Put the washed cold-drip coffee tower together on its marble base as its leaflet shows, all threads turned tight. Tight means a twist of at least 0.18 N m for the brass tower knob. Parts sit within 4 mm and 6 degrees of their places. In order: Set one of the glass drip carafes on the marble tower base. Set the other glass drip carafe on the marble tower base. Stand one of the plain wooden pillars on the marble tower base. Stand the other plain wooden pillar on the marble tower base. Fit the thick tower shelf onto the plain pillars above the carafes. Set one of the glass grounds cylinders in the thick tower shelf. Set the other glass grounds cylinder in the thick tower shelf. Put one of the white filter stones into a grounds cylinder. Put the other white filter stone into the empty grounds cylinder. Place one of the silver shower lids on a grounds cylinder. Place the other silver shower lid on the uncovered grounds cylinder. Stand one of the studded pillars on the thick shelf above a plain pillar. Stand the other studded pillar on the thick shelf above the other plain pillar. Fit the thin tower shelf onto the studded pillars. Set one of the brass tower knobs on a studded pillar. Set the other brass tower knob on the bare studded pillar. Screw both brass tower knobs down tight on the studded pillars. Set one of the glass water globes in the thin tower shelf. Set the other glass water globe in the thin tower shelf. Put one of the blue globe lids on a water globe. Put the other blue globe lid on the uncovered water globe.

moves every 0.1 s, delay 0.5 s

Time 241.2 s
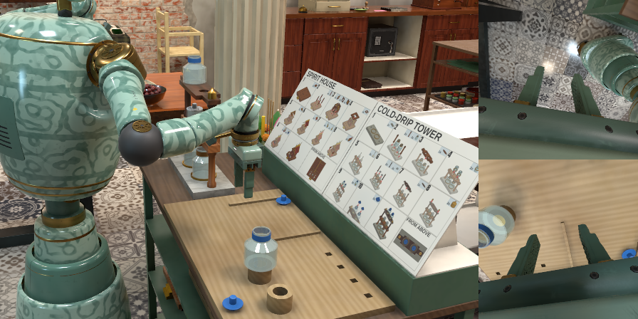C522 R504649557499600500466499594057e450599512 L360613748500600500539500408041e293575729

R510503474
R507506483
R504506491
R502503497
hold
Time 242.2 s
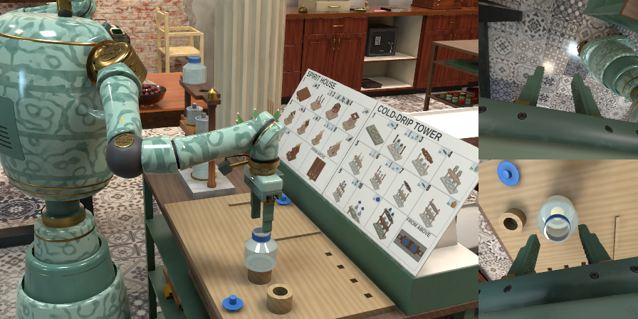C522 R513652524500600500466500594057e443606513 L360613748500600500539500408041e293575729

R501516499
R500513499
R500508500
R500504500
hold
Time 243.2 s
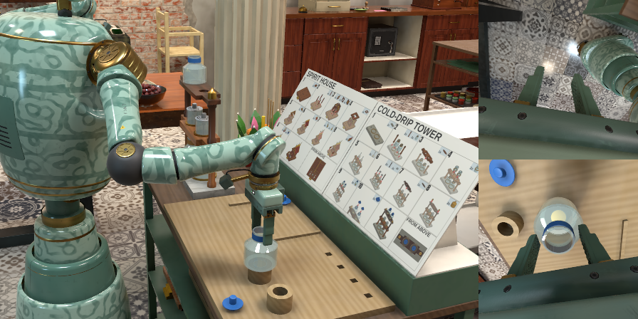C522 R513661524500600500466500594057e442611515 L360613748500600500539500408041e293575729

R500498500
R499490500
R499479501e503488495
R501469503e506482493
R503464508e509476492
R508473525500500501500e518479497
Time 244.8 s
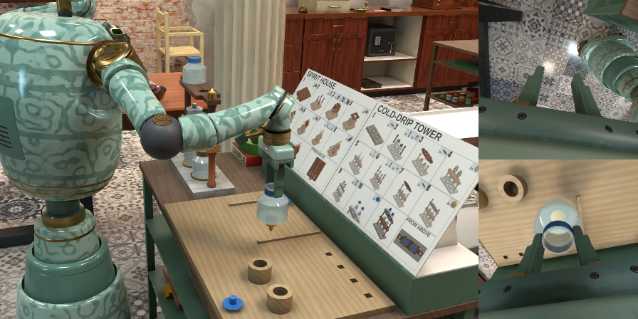C522 R522645558500600499466501594041e464595517 L360613748500600500539500408041e293575729

R492473548
R491469545
R489467543
R488464542
R486463540
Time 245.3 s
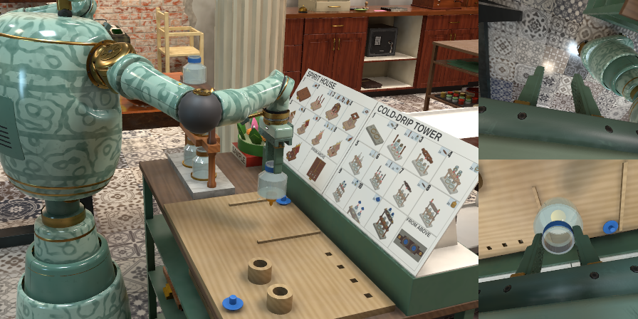C522 R523641584500600499466501594041e479585526 L360613748500600500539500408041e293575729

R484463538
R483463536500500501500
R482462536
R481462536e505468533
R480462534
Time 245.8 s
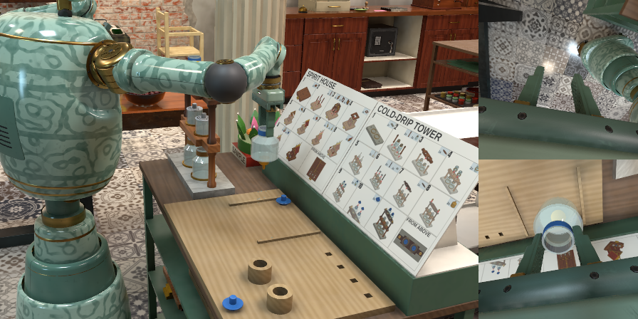C522 R519623609500600500466500594041e492572540 L360613748500600500539500408041e293575729

R479461532
R477461532
R476462531
R475462531
R473463531
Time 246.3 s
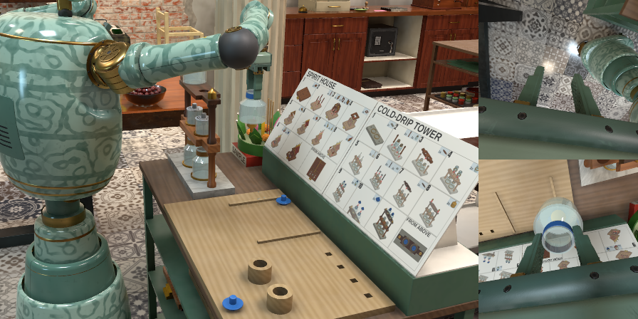C522 R509601632499600500466500594041e498554561 L360613748500600500539500408041e293575729

R470472533
R467482535e489484536
R465494534e497501538
R465503530e498506535
R470506523
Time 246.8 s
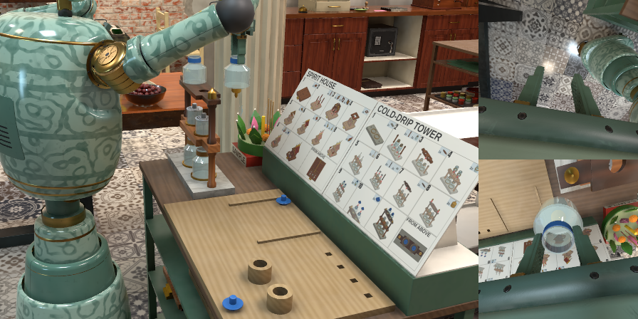C522 R496580650499600500466500594041e494537579 L360613748500600500539500408041e293575729

R475505517
R482506511
R489508506
R495505502
R499501500
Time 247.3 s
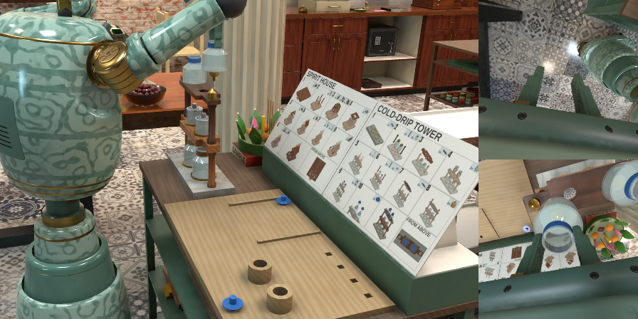C522 R479577668499600500466500594041e491534598 L360614748500600500539500408041e293575729

hold
hold
R501510499
R501521499
R501522499
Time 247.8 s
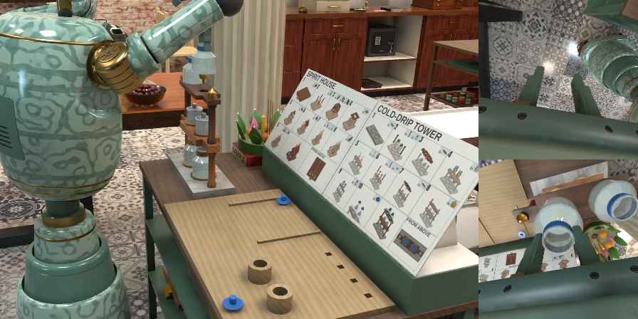C522 R474580672499600500466500594041e490534602 L360613748500600500539500408041e293575729

R500517499
R499512499
R499509499
R500508499
R500507499
R500507500
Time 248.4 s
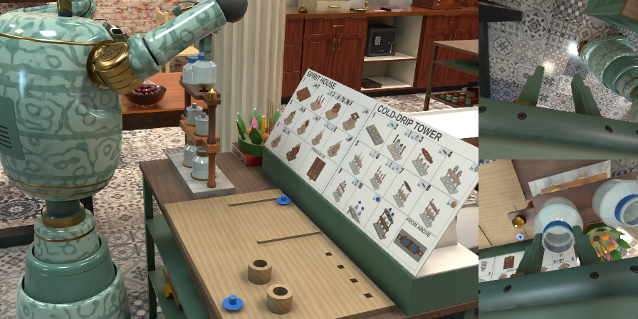C522 R474588672499600500466500594041e492538602 L360613748500600500539500408041e293575729

R500506500
R500503499
hold
R499500499
hold
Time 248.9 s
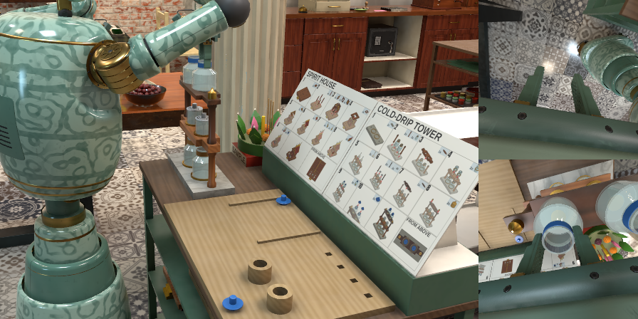C522 R474593671499600500466500594041e494540602 L360613748500600500539500408041e293575729

R500501500500500500512
hold
hold
hold
R499497499
R500489499
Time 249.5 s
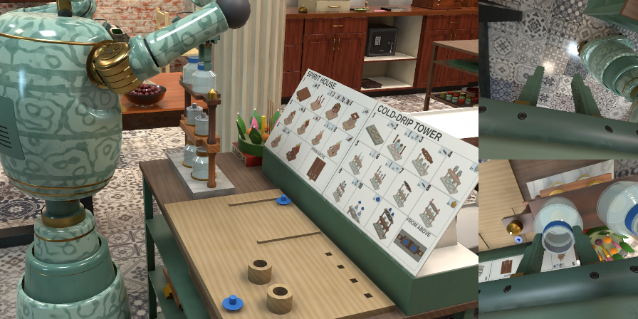C522 R474595671500600500466500594041e494541602 L360613748500600500539500408041e293575729

R501481497
R504478486
R508481472
R512493459
R514507452499500500477
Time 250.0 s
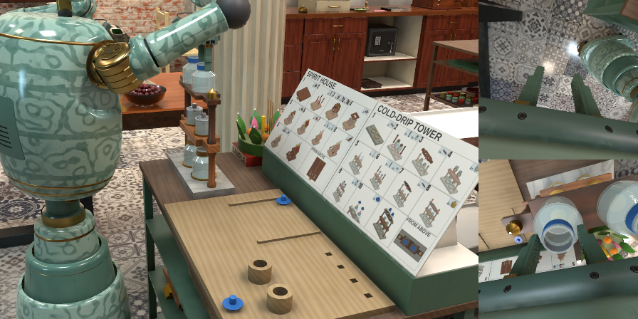C522 R474594671500600500466500594053e494541602 L360613748500600500539500408041e293575729

R514522454e514522457
R513533458
R513535457
R513531455
R513532456500500500500
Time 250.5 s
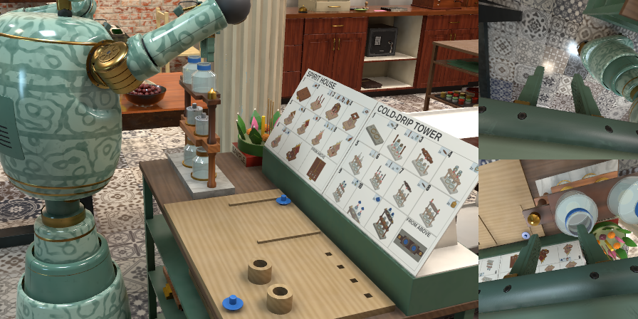C522 R478587658500600501466499594051e496539585 L360613748500600500539500408041e293575729

R513535459
R512537462
R511539462
R511538463
R511539463
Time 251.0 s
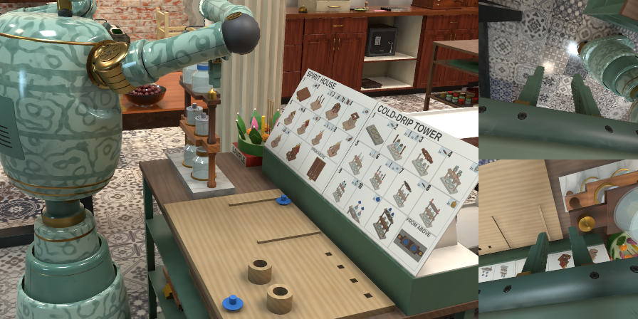C522 R483602636500600500466500594030e499553566 L360613748500600500539500408041e293575729

R511538463
R511538462
R509538461
R507538460e465522467
R505536459e461523468
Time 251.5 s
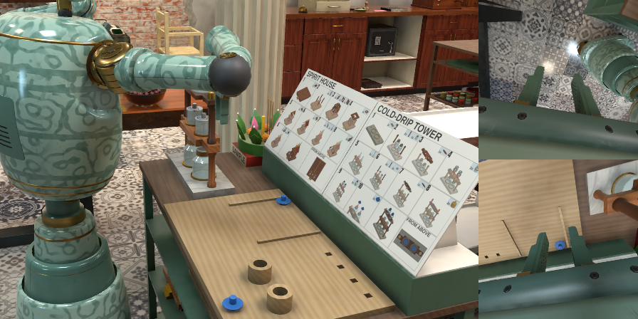C522 R490625612499600500466499594030e491574538 L360613748500600500539500408041e293575729

R504534459e460521473
R504535458
R504534457500500499500
R504533455e457519484
R505530455e459519488
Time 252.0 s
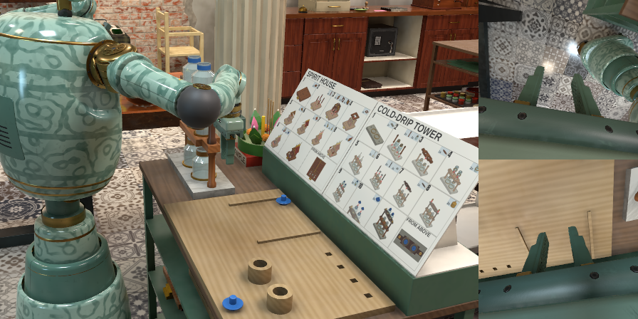C522 R493646591499600500466500594030e472586520 L360613748500600500539500408041e293575729

R505527453
R504522451e470497490
R504514448e480481490
R505505446e487472490
R505501446e491470493
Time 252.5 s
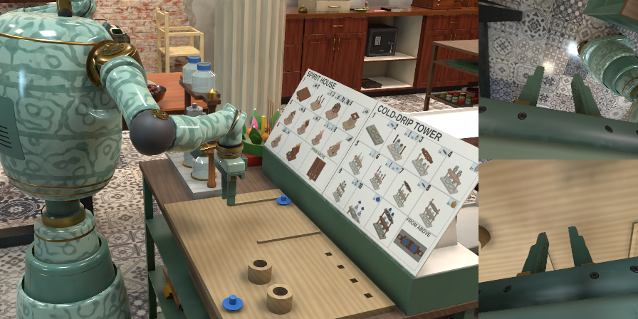C522 R494665567500600500466500594030e449596511 L360613748500600500539500408041e293575729

R505501445e490479495
R505502445e493484497
R506502445e493492498
R505501448e492501499
R504500453e495507500
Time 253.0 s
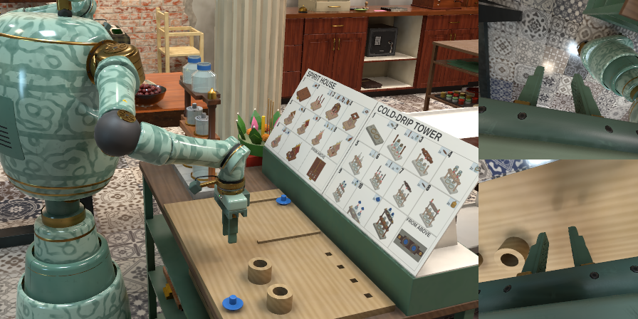C522 R495673538500600500466500594030e438587506 L360613748500600500539500408041e293575729

R504501461
R504503468
R502506478
R501508487
R501506494
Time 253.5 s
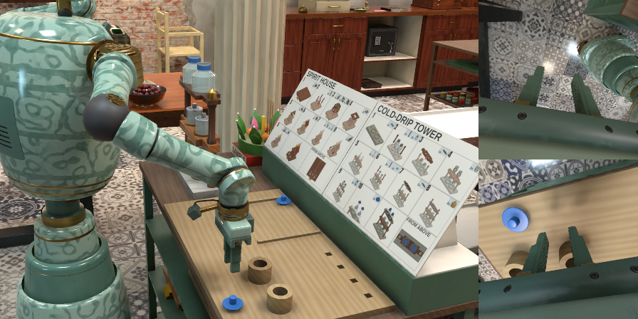C522 R497674511500600500466500594030e434584506 L360613748500600500539500408041e293575729

hold
hold
hold
hold
R500505500
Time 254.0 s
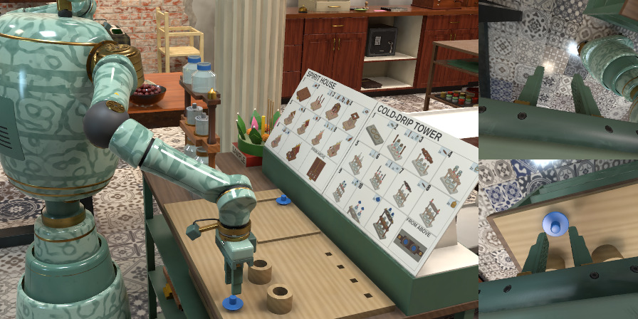C522 R497676496500600500466500594030e435587506 L360613748500600500539500408041e293575729

R501510500
R502514499
R501515499
R500512500
R500508500
hold
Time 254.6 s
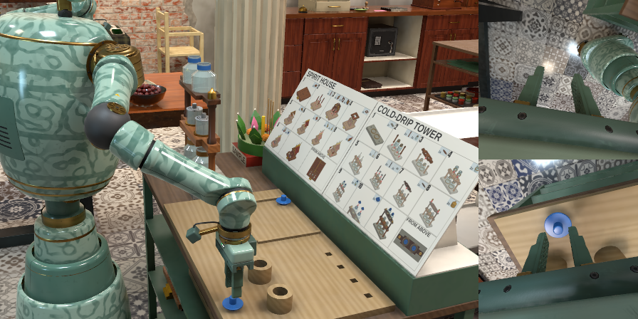C522 R497678495500600500466500594030e435588506 L360613748500600500539500408041e293575729

R500501500
R500501500500499500476
hold
hold
hold
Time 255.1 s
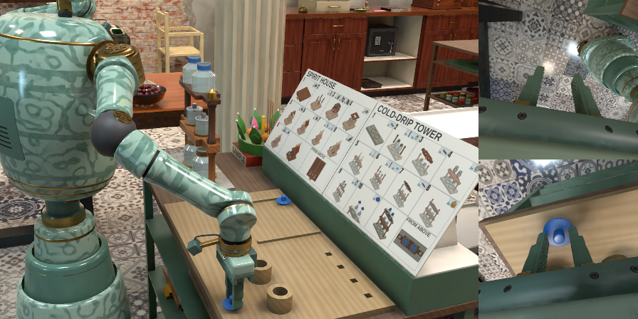C522 R498685495500600500466500594030e437592507 L360613748500600500539500408041e293575729

R499496501e497499499
R499487504e492494498
R498482513
R496483526
R496483538
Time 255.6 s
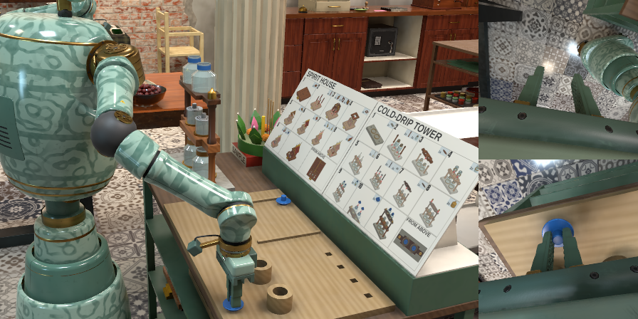C522 R498685495500600500465500594014e437592507 L360613748500600500539500408041e293575729

R495481545
R494482550e503485499
R494485551e505490500
R494489552e513492502
R494495553e518495503
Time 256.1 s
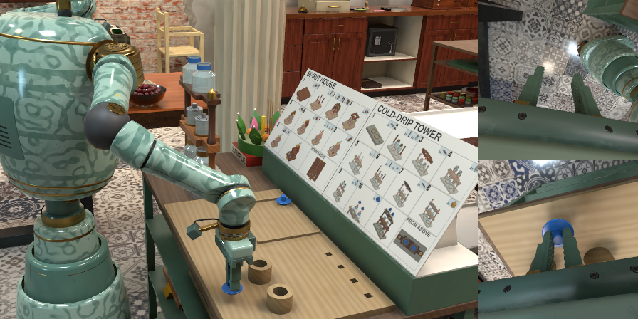C522 R497677503500600499465501594014e435588506 L360613748500600500539500408041e293575729

R495499554501500501500e524499505
R495500554e526502506
R494499554e530503509
R494498553e534502512
R494493552e536501515
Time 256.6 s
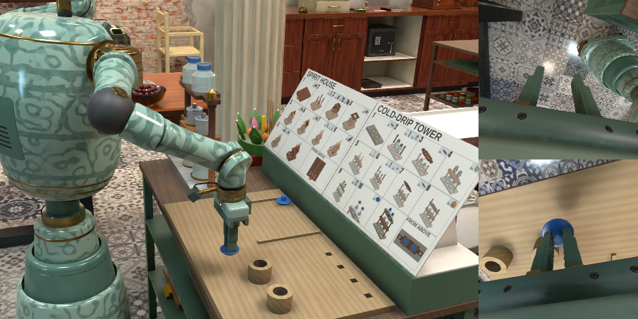C522 R495670534500600499466501594014e439579506 L360613748500600500539500408041e293575729

R495485549e534498516
R495476546e530497516
R495470543e527498516
R495467542e527497519
R495466540e528498521
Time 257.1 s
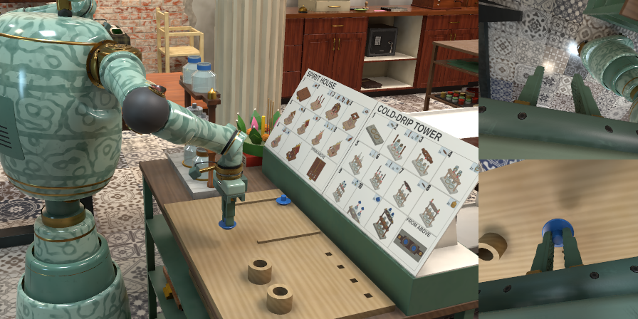C522 R494669563500600499465501594014e457580511 L360613748500600500539500408041e293575729

R495465539
R496464540
R494464539
R493463537
R491463536
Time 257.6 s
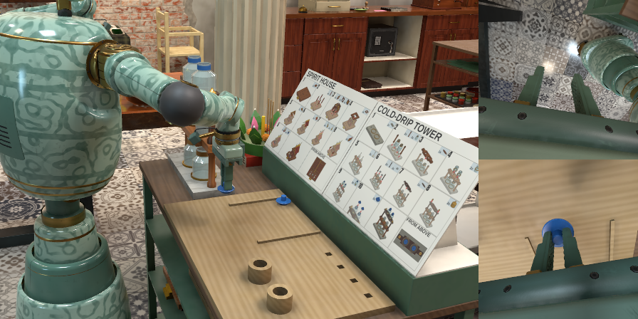C522 R493655585500600500466500594014e470579518 L360613748500600500539500408041e293575729

R489463536
R488462536
R488462535500501500500
R488461535
R487461535
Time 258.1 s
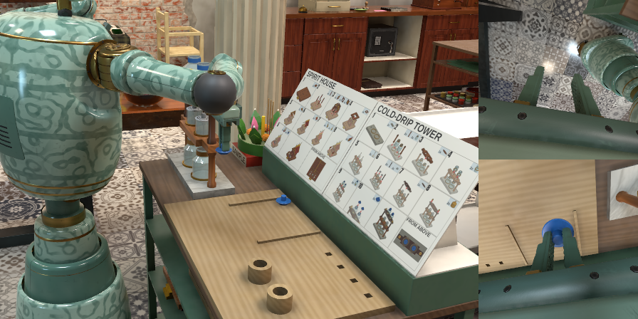C522 R490632609500600500466500594014e489576537 L360613748500600500539500408041e293575729

R488461534
R488460534
R488463536
R487467539500500500500
R486468541
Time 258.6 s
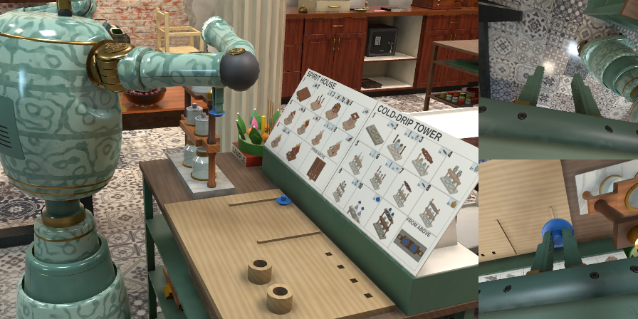C522 R484611629500600500466500594014e500566559 L360613748500600500539500408041e293575729

R486467539
R486471540
R485480544
R484490548
R483497550
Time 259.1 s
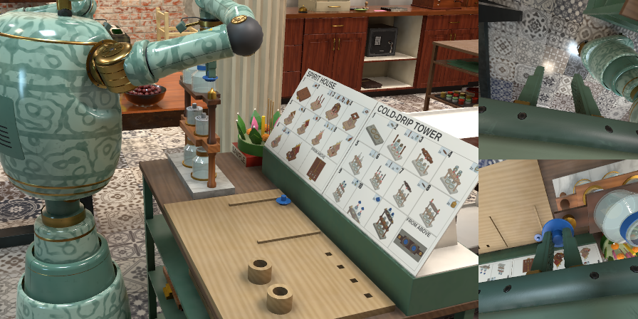C522 R479593648500600500466500594014e501554578 L360613748500600500539500408041e293575729

R483500548
R485500545501500500500
R488498539
R490495532
R492496524
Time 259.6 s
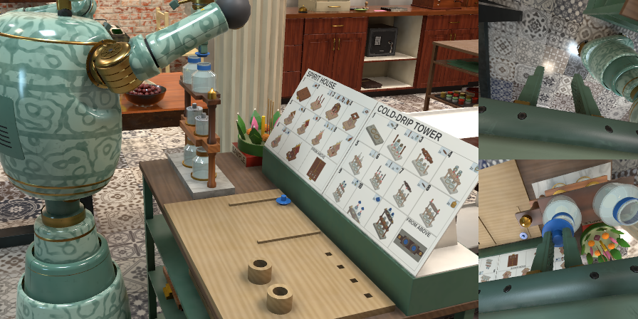C522 R472582672500600499467501594014e494542603 L360613748500600500539500408041e293575729

R495500517
R498503510
hold
R500500500
hold
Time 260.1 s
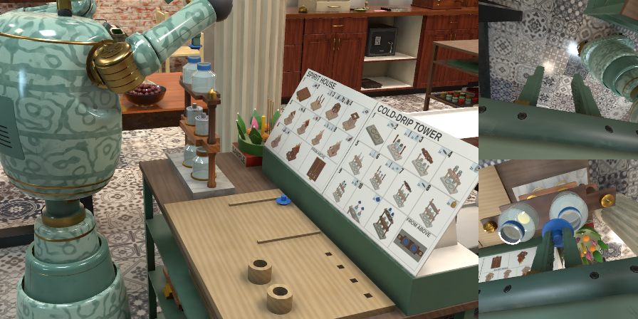C522 R465580695500600500467500594014e481540627 L360613748500600500539500408041e293575729

hold
R500507499
R501514499
R501514499
R500512499
R500509499
